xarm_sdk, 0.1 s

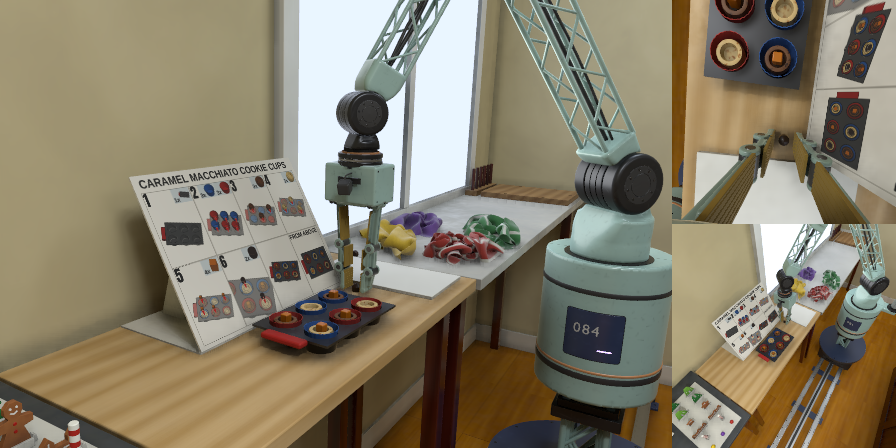R 506 -425 29, 0 0 -100, -3 -100 0, 34. Base. Camera 1518 131 397, -84 -50 -21, -52 85 2
arm.set_servo_cartesian([505.8, -425.1, 28.9, 180.0, 0.0, -1.9])
arm.set_gripper_position(165)
base.move(0.0, 0.0, 0.0)

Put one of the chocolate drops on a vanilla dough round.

arm.set_servo_cartesian([505.8, -425.1, 29.1, 179.9, 0.0, -1.9])
arm.set_gripper_position(68)
base.move(0.2, 0.0, 0.0)
